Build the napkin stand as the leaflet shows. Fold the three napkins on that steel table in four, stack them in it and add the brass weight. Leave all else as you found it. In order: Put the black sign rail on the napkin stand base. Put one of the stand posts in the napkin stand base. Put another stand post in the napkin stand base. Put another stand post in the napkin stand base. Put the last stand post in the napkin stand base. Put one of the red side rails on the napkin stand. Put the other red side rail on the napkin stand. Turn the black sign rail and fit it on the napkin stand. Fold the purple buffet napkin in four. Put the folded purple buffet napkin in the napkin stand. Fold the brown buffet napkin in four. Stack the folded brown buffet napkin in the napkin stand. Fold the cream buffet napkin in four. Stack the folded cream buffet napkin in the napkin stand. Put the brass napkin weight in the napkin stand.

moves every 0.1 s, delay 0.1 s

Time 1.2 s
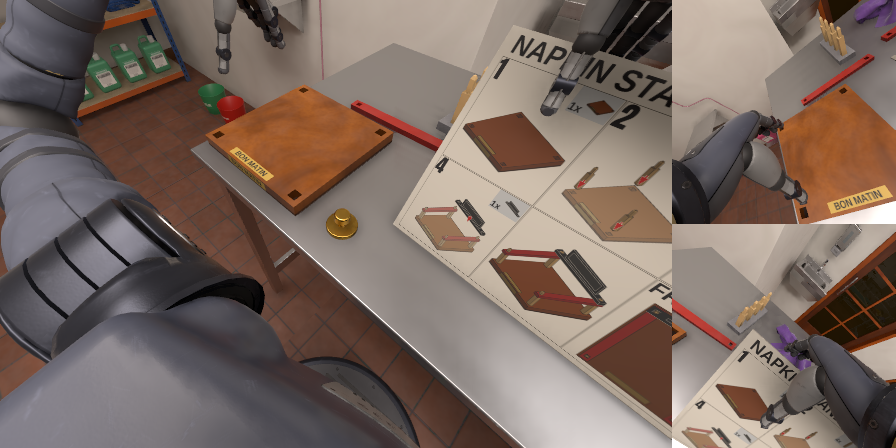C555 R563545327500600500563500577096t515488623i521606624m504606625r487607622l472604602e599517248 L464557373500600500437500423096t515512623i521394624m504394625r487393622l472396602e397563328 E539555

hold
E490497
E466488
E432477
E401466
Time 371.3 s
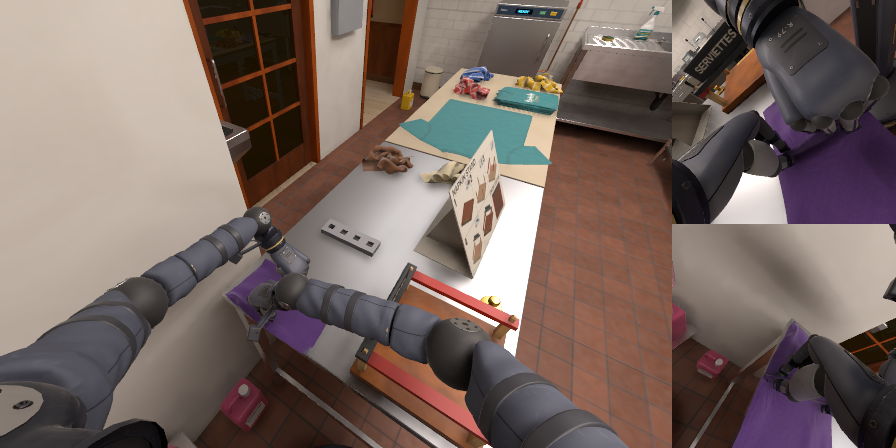C545 R453675337500600500416500555000t515536625i519550625m507545562r490543556l478542551e543608288 L468675359500600500416500555000t515464626i517450625m506455563r490457556l478458551e415610309 E514545

R501487500 L501486500
R501485500 L501485500
R500485500 L500485500
R499485500 L500486500
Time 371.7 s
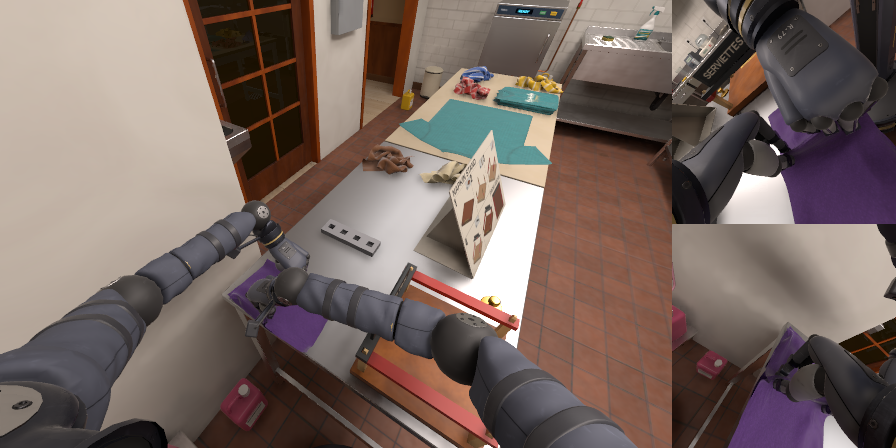C545 R454670336500600500417500555000t515536625i519550625m507545562r490543556l478542551e545607289 L469670359500600500416500555000t515464626i517450625m506455563r490457556l478458551e413609309 E514545

R499486500 L500487500
R500489500e503493505 L500489500
R501492500 L500491500
hold
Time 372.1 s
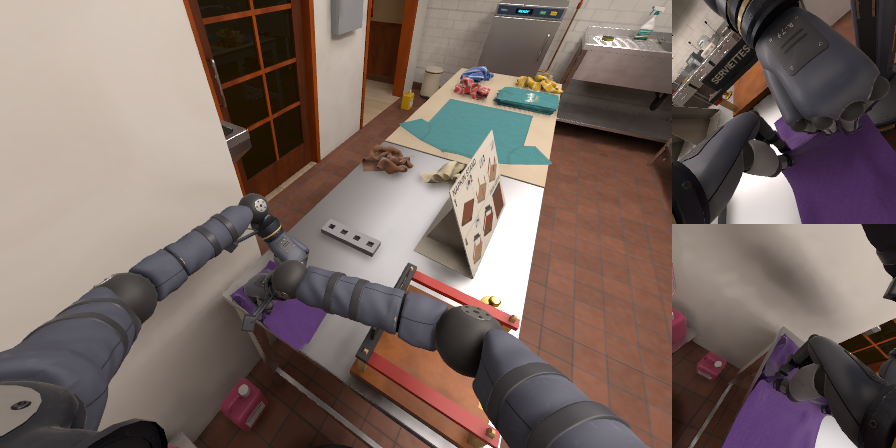C545 R453664337500600500416500555000t515536625i519550625m507545562r490543556l478542551e546604291 L469664359500600500416500555000t515464626i517450625m506455563r490457556l478458551e411607309 E514545

hold
hold
R500502500 L501502500
R500505499 L501504500
R500508499 L500508499
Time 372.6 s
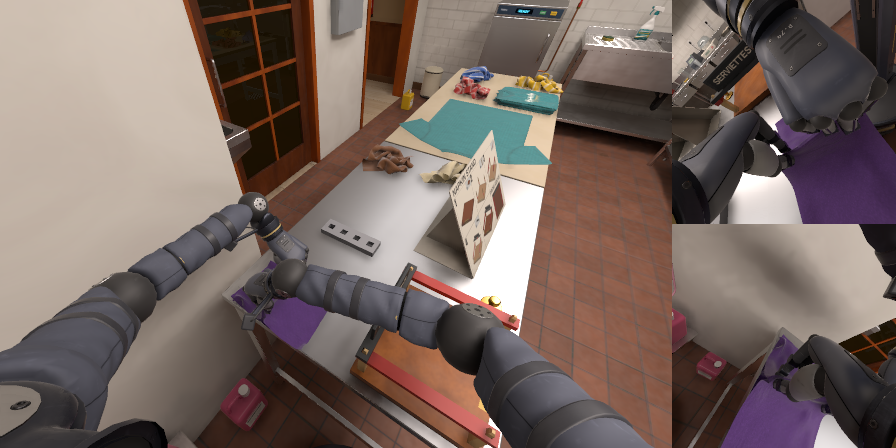C545 R454664337500600500417500555000t515536625i519550625m507545562r490543556l478542551e546604292 L469664359500600500416500555000t515464626i517450625m506455563r490457556l478458551e411607309 E514545

R500510500 L500510499
R500511500 L500511500
R500511500 L500510500
R500509500 L500509500
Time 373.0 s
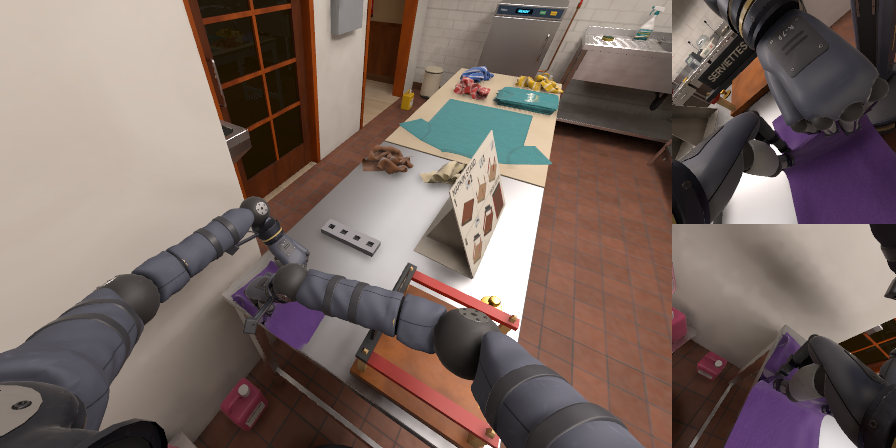C545 R454668337500600500417501555000t515536625i519550625m507545562r490543556l478542551e545605290 L469667359500600500416500555000t515464626i517450625m506455563r490457556l478458551e412608309 E514545

R500507500 L500506500
hold
hold
L500500500
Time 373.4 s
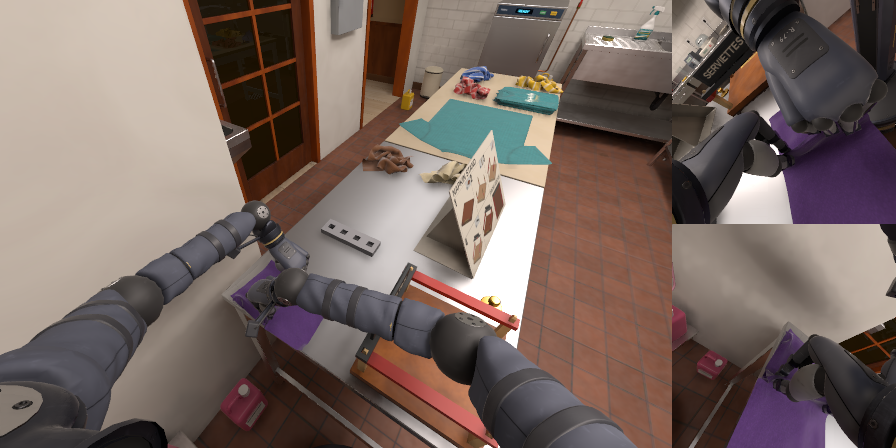C545 R454671337500600500417500555000t515536625i519550625m507545562r490543556l478542551e544606289 L469670359500600500416500555000t515464626i517450625m506455563r490457556l478458551e413609309 E514545

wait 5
R499499500
hold
R500500500
hold
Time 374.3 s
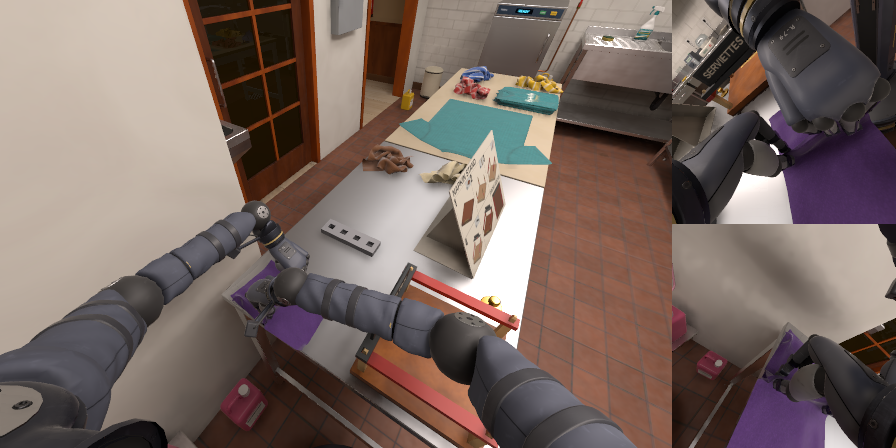C545 R453671337500600500416500555000t515536625i519550625m507545562r490543556l478542551e544606289 L469670359500600500416500555000t515464626i517450625m506455563r490457556l478458551e413609309 E514545

Rt501513496i500491496m500500501r499500501
Rt500502498i498503500m500499505r500498503l501498502
Rt500489499i497518500m500498508r500498505l500499504
Rt500485499i497523500m500500506r500498508l500498505
Ri498521499m500500506l500499504
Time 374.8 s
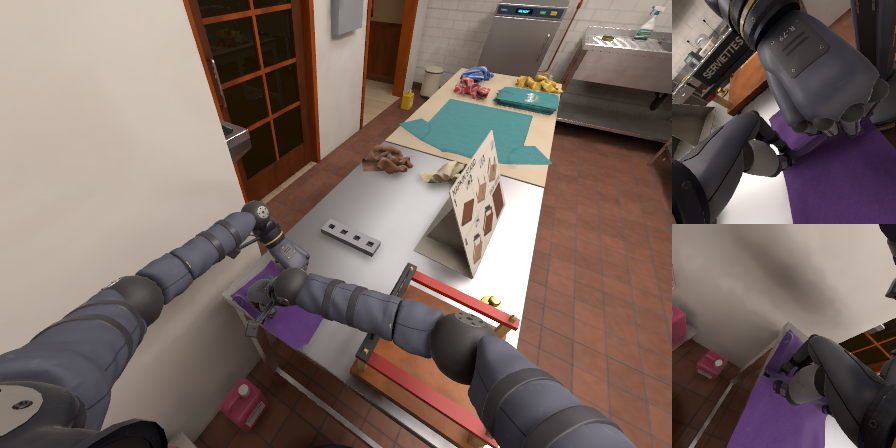C545 R453671337500600500416500555004t515532624i516558626m507543569r490541560l478540554e544606289 L469670359500600500416500555000t515464626i517450625m506455563r490457556l478458551e413609309 E514545

Ri499510499m500500502r500500504l500500502
Ri500503500m500500502r500500502l501500502
Rm500500502
Rl501500502
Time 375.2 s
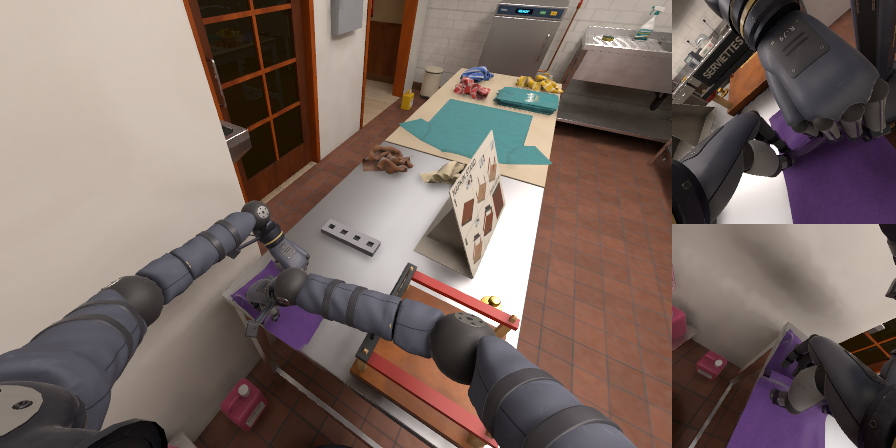C545 R453671337500600500417500555023t515521624i515573625m507544573r490540566l479539558e544606289 L469670359500600500416500555000t515464626i517450625m506455563r490457556l478458551e413609309 E514545

Rl500500502
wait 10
R500501500
R500502500
R500504500
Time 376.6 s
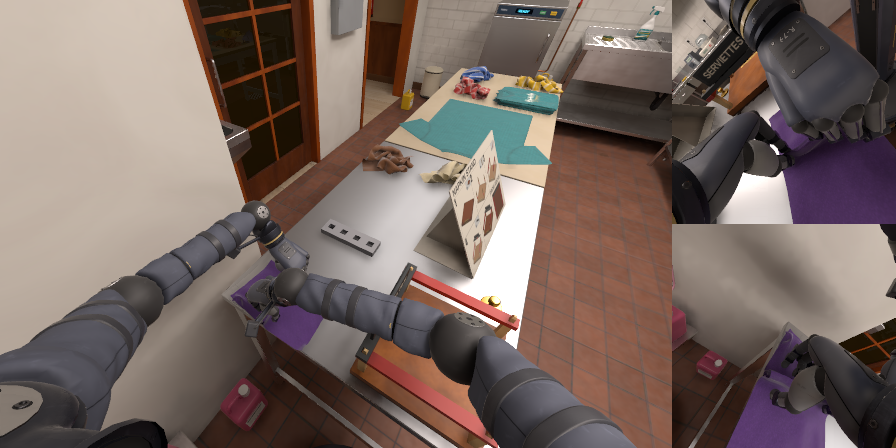C545 R453671337500600500417500555023t515520624i515573625m507543574r490540566l478539560e544606289 L469670359500600500416500555000t515464626i517450625m506455563r490457556l478458551e413609309 E514545

R500505500
R500505500
R500505499
R500506499
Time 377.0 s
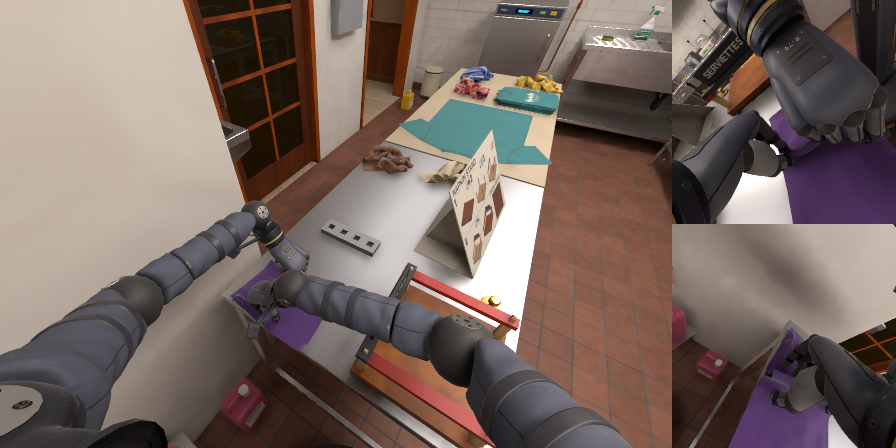C545 R453673337500600500416500555023t515520624i515573625m507543574r490540566l478539560e543607289 L469670359500600500416500555000t515464626i517450625m506455563r490457556l478458551e413609309 E514545

R500505500
R500504500
R500503500
hold
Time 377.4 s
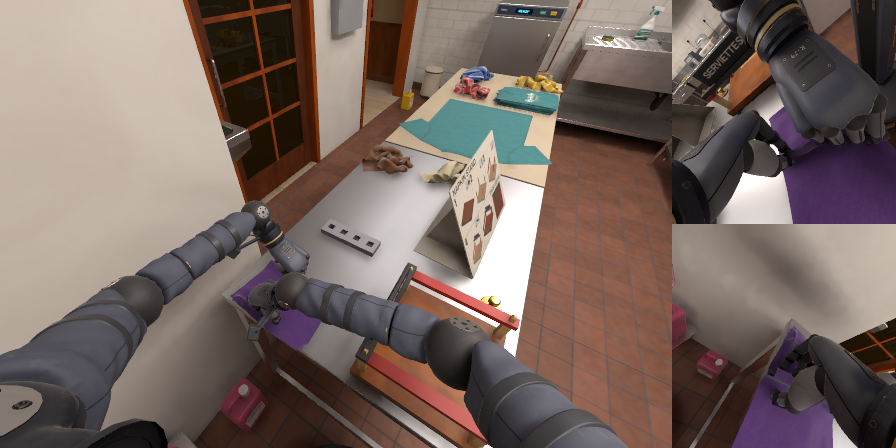C545 R453675337500600500417501555023t515520624i515573625m507543574r490540566l478539560e542608288 L469670359500600500416500555000t515464626i517450625m506455563r490457556l478458551e413609309 E514545

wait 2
R499499501t500505500i500496500
R499498501
Ri500495500
R499499500t500504500i500495500
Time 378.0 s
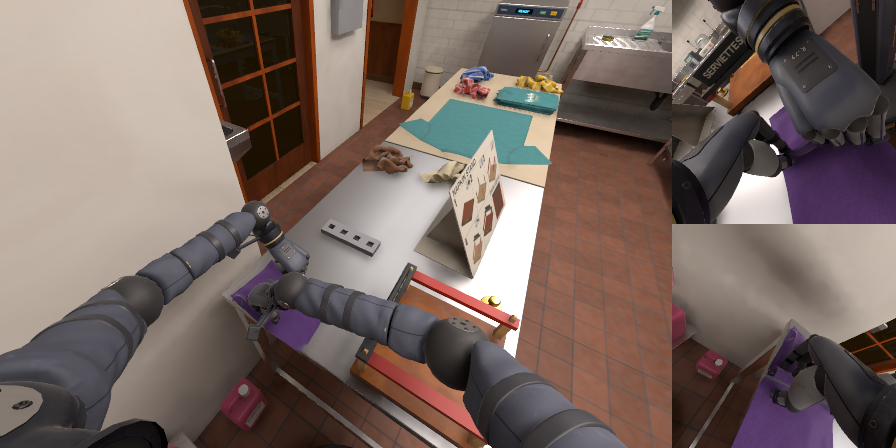C545 R453675337500600500417500555018t515524624i515570625m507543574r490540566l478539560e542608288 L469670359500600500416500555000t515464626i517450625m506455563r490457556l478458551e413609309 E514545

Rt500504500i500495500
Ri500495500
Rt500504500i500495500
Rt500504500i500495500
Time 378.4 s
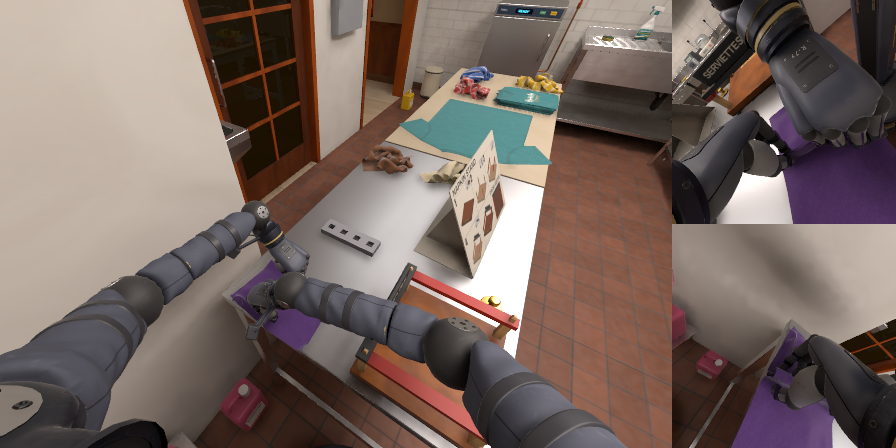C545 R453675337500600500417500555011t515528624i515565625m507543574r490540566l478539560e542608288 L469670359500600500416500555000t515464626i517450625m506455563r490457556l478458551e413609309 E514545

Rt500504500i500495500
Rt500504500i501495500
Rt500504500i501495500
Rt500504500i501495500
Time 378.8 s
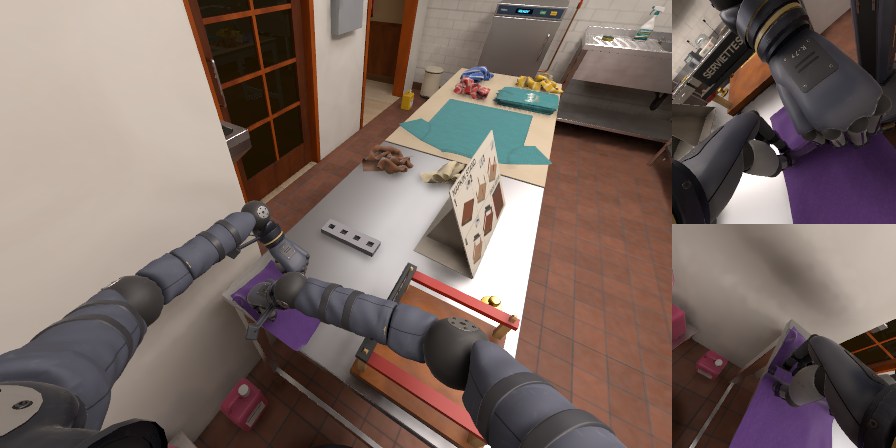C545 R453675337500600500417500555004t515532624i516559626m507543574r490540566l478539560e542608288 L469670359500600500416500555000t515464626i517450625m506455563r490457556l478458551e413609309 E514545

Rt500504500i500495500
Rt500505500i500495500
Rt500505500i501494499
Rt500505500i501493498
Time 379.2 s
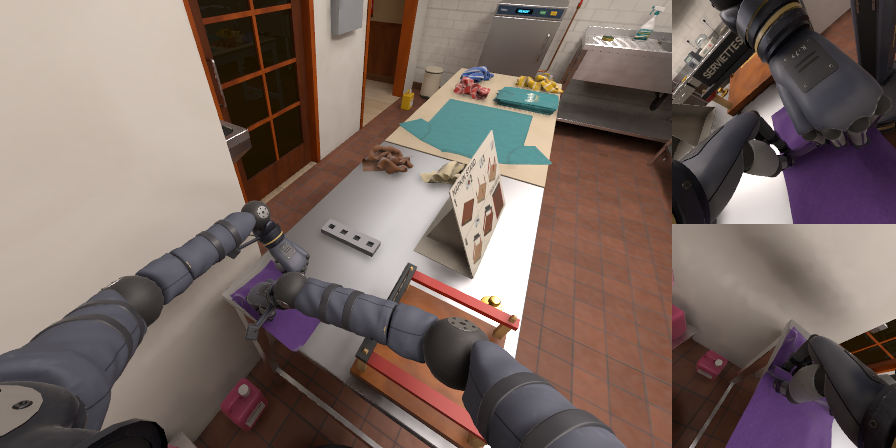C545 R453675337500600500417500555000t515537625i516554626m507543574r490540566l478539560e542608288 L469670359500600500416500555000t515464626i517450625m506455563r490457556l478458551e413609309 E514545

Rt500507499
Rt500507499i500497499
Rt501512496i502489496m500500499r500500499l500500499
Rt502519492i504480492m500500497r500500497l501500497
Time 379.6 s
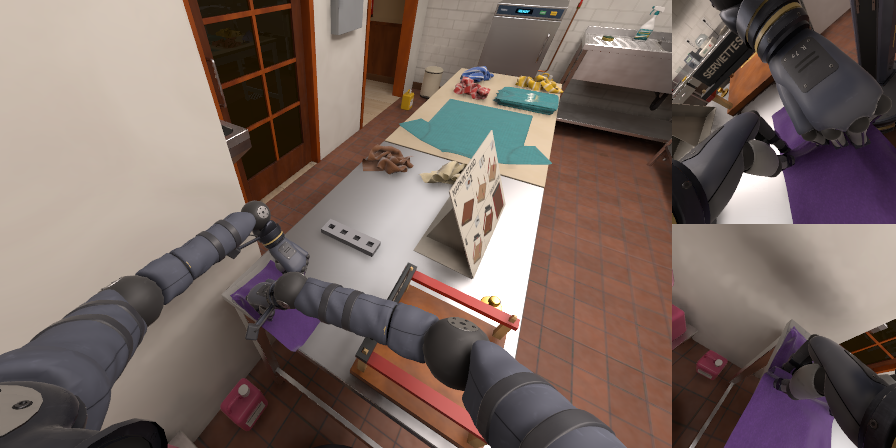C545 R453675337500600500417500555000t515538626i516554626m507544574r490540566l478539560e542608288 L469670359500600500416500555000t515464626i517450625m506455563r490457556l478458551e413609309 E514545

Rt503524490i505475489
Rm500500497r500500497l501501497
Rm500500497r500500497l501500498
Rm500500497l500500498
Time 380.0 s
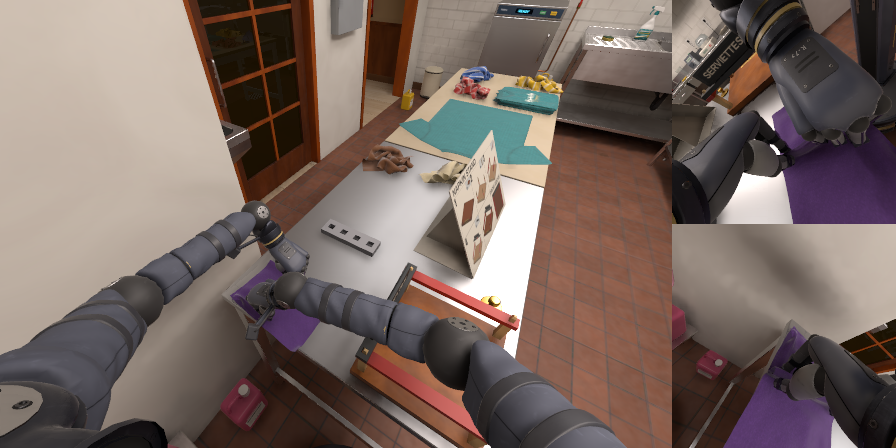C545 R453675337500600500417500555000t515538625i516552626m507544570r490540562l479540556e542608288 L469670359500600500416500555000t515464626i517450625m506455563r490457556l478458551e413609309 E514545

R501499500m500500497r500500497l500500498
R501496500m500500497l500500498 L500497499
R500492500m500500497r500501497l500501498 L500493499
R500488499m500500497l500501498 L500489500
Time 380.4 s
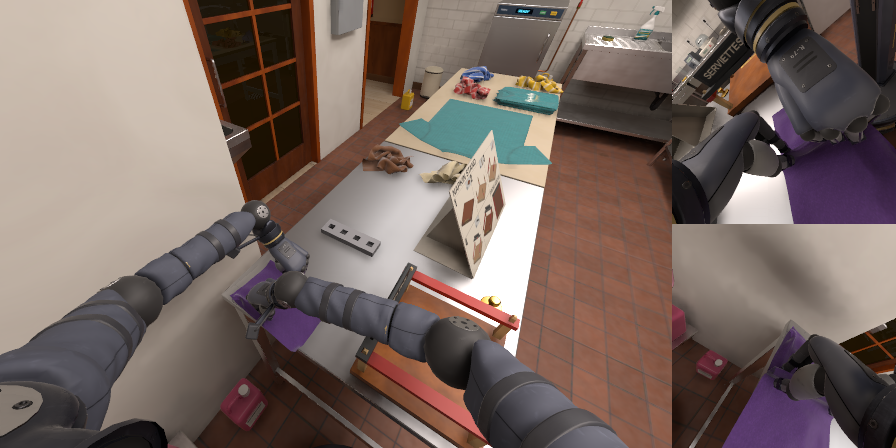C545 R453674337500600500416500555000t515538625i516552626m507544566r490540559l479540554e542607288 L468669359500600500416500555000t515464626i517450625m506455563r490457556l478458551e413609309 E514545

R500485499r500501498l500501498 L501486500
R500483500m500501498r500501498 L501484500
R500482500l500501499 L500484500
R500482500m500501499r499501499e505491507 L500485500
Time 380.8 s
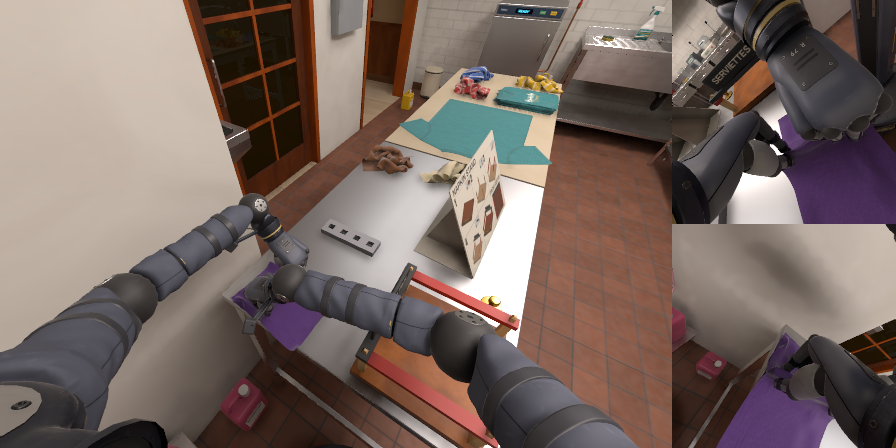C545 R453667337500600500417500555000t515538625i516552626m507544563r490541557l478541551e544606290 L469663359500600500416500555000t515464626i517450625m506455563r490457556l478458551e411607309 E514545

R500484500r499502499 L500485500e494493502
R500487500 L500488500
R500490499 L500491500
hold
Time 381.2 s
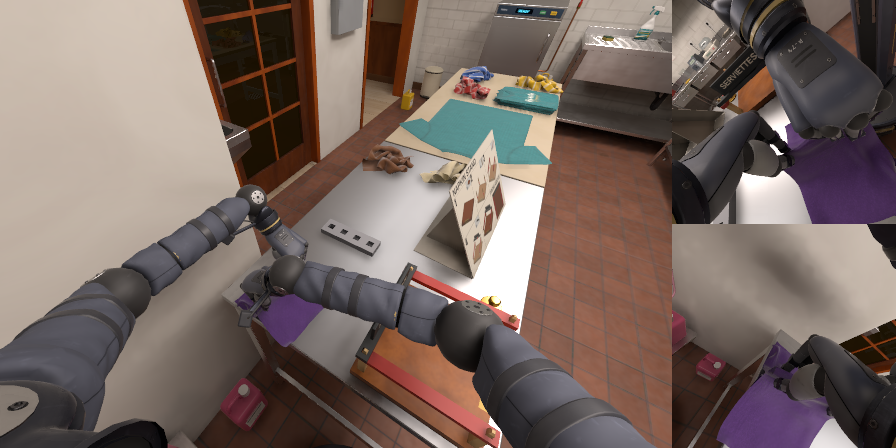C545 R453661337500600500417500555000t515538625i516552626m507545563r490543556l478542551e546602292 L469658359500600500416500555000t515464626i517450625m506455563r490457556l478458551e409605310 E514545

R500498500
hold
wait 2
R501494500 L501494500
R502488500 L502487500
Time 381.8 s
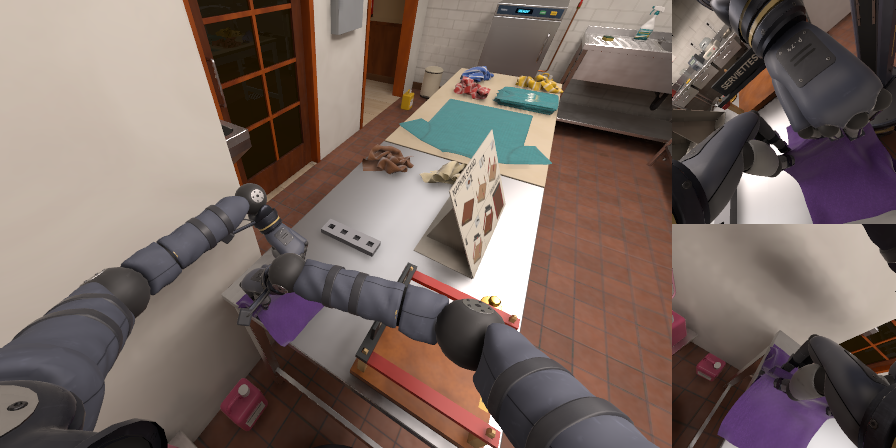C545 R453660337500600500417500555000t515538625i516552626m507545563r490543556l478542551e546602293 L469657359500600500416500555000t515464626i517450625m506455563r490457556l478458551e409604310 E514545

R503481500 L502479500
R503476500 L502475500
R503474500 L503473500
R503474500 L503473500
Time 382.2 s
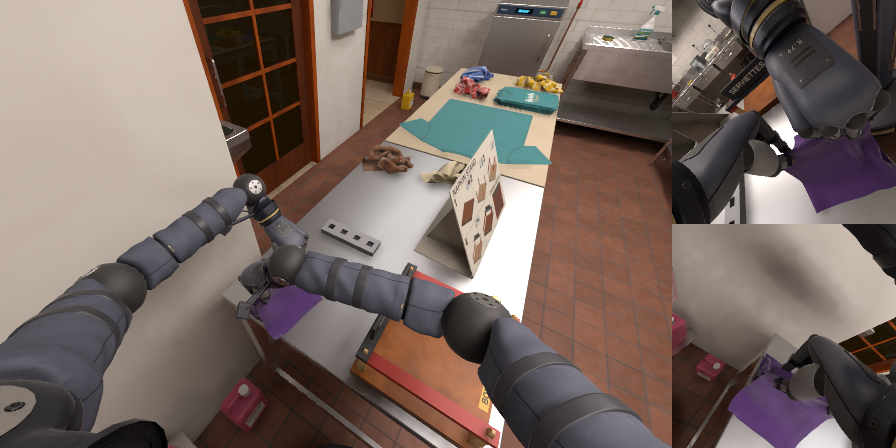C545 R453654337500600500416500555000t515538625i516552626m507545563r490543556l478542551e548599294 L469650359500600500416500555000t515464626i517450625m506455563r490457556l478458551e408602311 E514545

R503473500e506486507 L503472501
R504473500e507479510 L503472501
R504473501e507476511 L503472501
R503474500e506478509 L503473500
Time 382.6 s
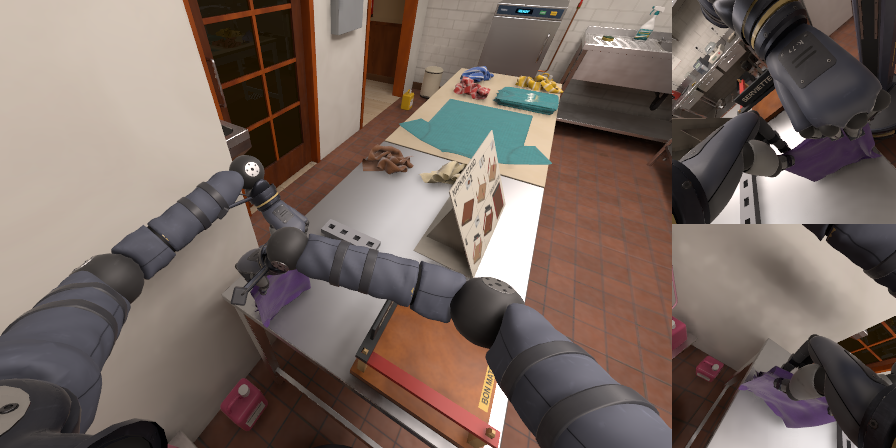C545 R455641337500600500417500555000t515538625i516552626m507545563r490543556l478542551e551593298 L471637359500600500416500555000t515464626i517450625m506455563r490457556l478458551e407598313 E514545

R503474500 L503473500
R503475500e505481506 L502474500
R502479500e505480506 L502478500
R502485500e503484505 L502485500
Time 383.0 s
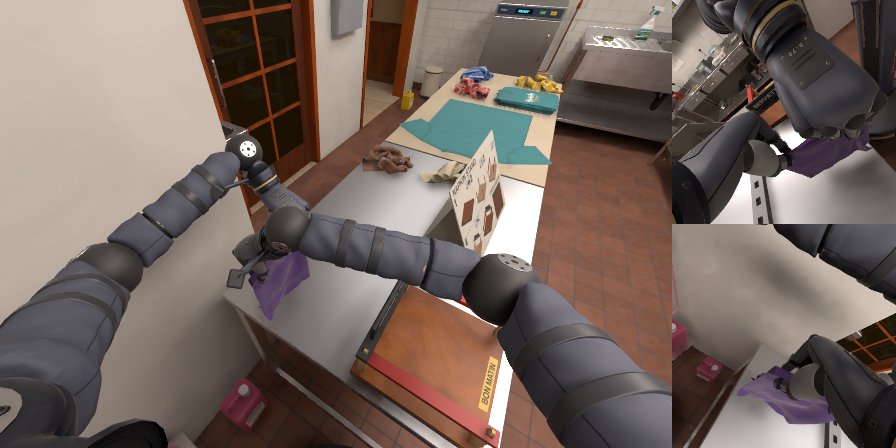C545 R456630337500600500416500555000t515538625i516552626m507545563r490543556l478542551e554584301 L472626359500600500416500555000t515464626i517450625m506455563r490457556l478458551e408595315 E514545

R501493500e502492502 L501492500
R501498500
hold
hold
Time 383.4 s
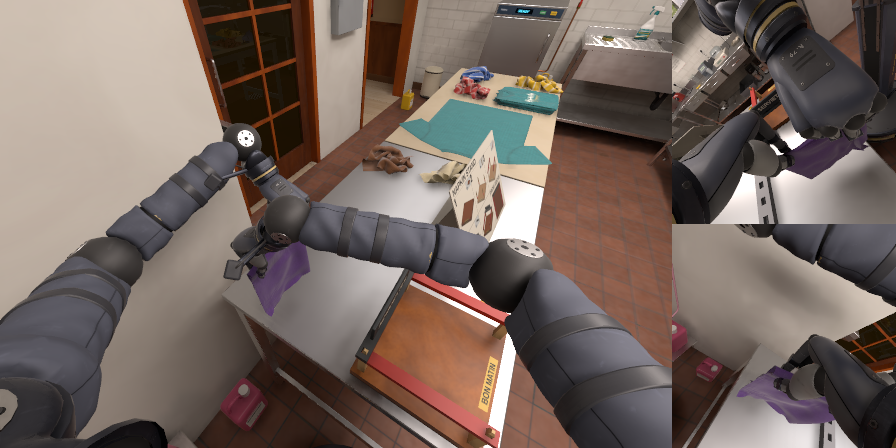C545 R457626337500600500417500555000t515538625i516552626m507545563r490543556l478542551e554580302 L472621359500600500416500555000t515464626i517450625m506455563r490457556l478458551e408593316 E514545

hold
hold
hold
hold
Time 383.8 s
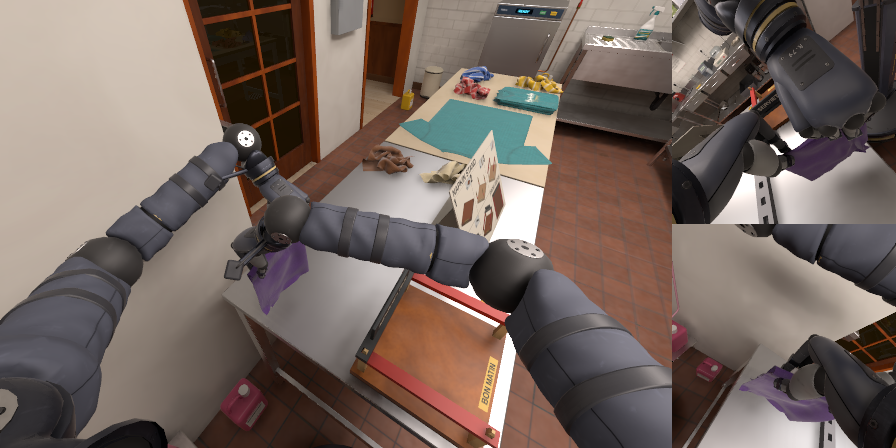C545 R457626337500600500416500555000t515538625i516552626m507545563r490543556l478542551e554580302 L472621359500600500416500555000t515464626i517450625m506455563r490457556l478458551e408593316 E514545

hold
hold
hold
hold
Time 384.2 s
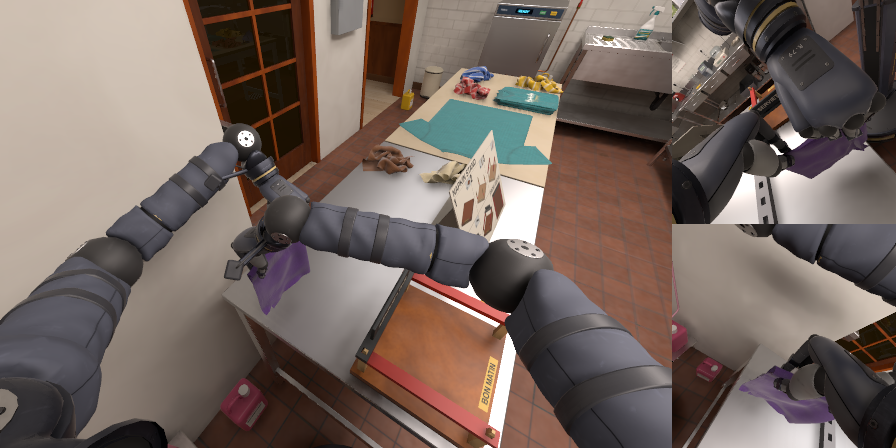C545 R457626337500600500417500555000t515538625i516552626m507545563r490543556l478542551e554580302 L472621359500600500416500555000t515464626i517450625m506455563r490457556l478458551e408593316 E514545

hold
hold
hold
hold
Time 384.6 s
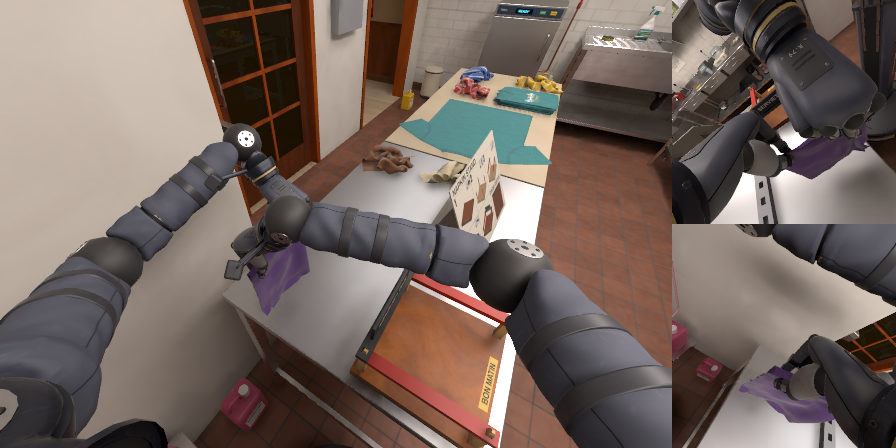C545 R457626337500600500416500555000t515538625i516552626m507545563r490543556l478542551e554580302 L472621359500600500416500555000t515464626i517450625m506455563r490457556l478458551e408593316 E514545

hold
hold
hold
hold
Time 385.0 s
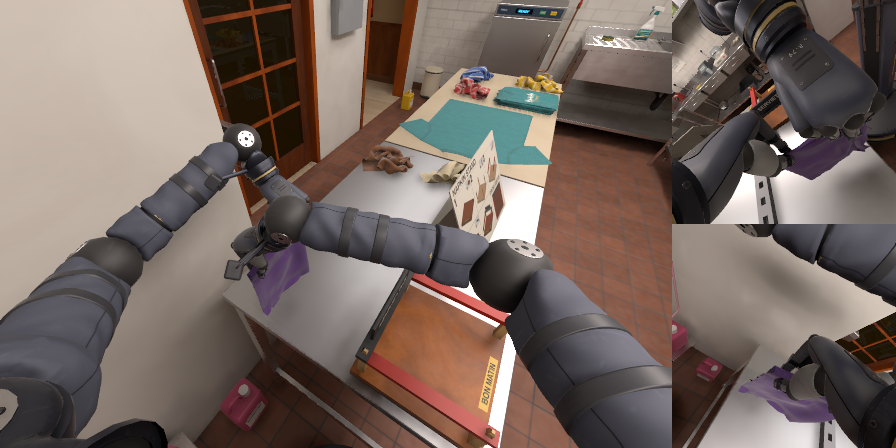C545 R457626337500600500416500555000t515538625i516552626m507545563r490543556l478542551e554580302 L472621359500600500416500555000t515464626i517450625m506455563r490457556l478458551e408593316 E514545

hold
hold
hold
hold
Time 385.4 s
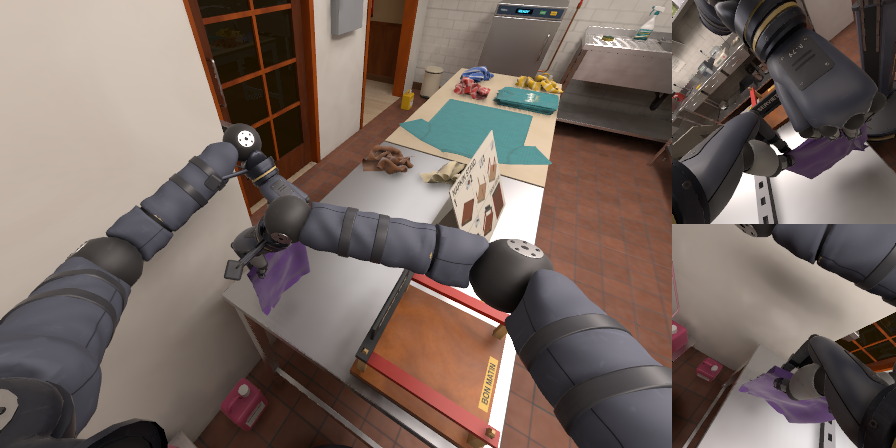C545 R457626337500600500416500555000t515538625i516552626m507545563r490543556l478542551e554580302 L472621359500600500416500555000t515464626i517450625m506455563r490457556l478458551e408593316 E514545

R500498500 L501498500
R502492499 L503492499
R506483499 L506483499
R510473498e512474505 L509473498
R512466498e513465506 L512465498
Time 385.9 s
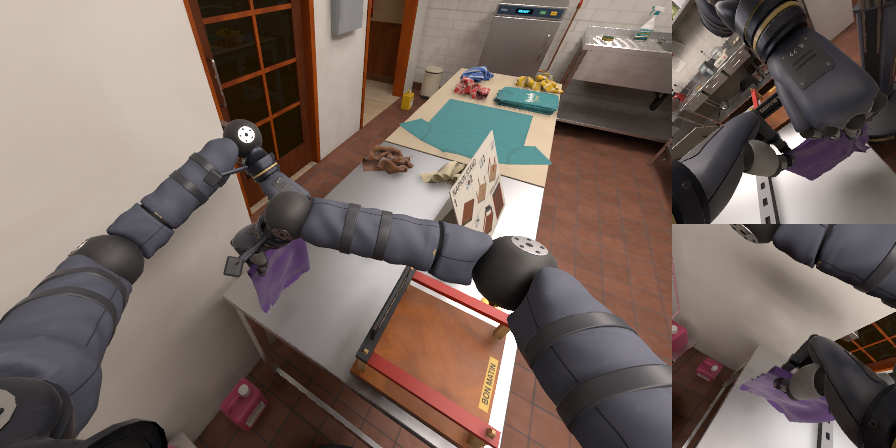C545 R458622337500600500416500555000t515538625i516552626m507545563r490543556l478542551e556578302 L473618359500600500416500555000t515464626i517450625m506455563r490457556l478458551e409592317 E514545

R513463498e514462504 L513462498e507482511
R512463497e513466502 L513462498e505475512
R512463497e513468500 L512462498e506476511
R512465497e512467498 L511463497e506476510
